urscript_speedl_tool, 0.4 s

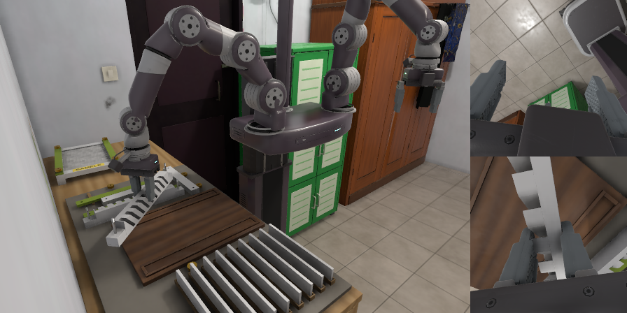R -272 429 729, 0 100 -2, -99 0 17, 30. L 568 237 912, 0 100 0, -98 0 17, 94. Base. Camera 592, -1 39 92, 100 2 0

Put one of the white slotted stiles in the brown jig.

speedl(in_tool([-0.210, -0.010, 0.015, -0.01, -0.01, 1.14]), a=5) # right
rq_move(254) # right
speedl(in_tool([0.000, 0.001, 0.000, 0.00, 0.00, 0.00]), a=5) # left
rq_move(0) # left
set_base([0.000, 0.000, 0.000])
